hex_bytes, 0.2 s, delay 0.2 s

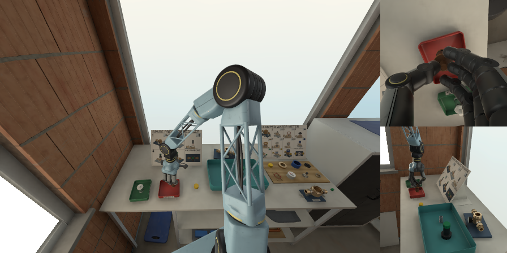R -114 746 509, 0 100 -5, -25 -5 -97, 11, tips 0 -18 175, 30 7 177, 0 17 178, -30 3 177. Camera 857, 0 55 84, 100 0 0

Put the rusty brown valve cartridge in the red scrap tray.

7FB7FF809800800800FFF800800800800800800800800800800800800
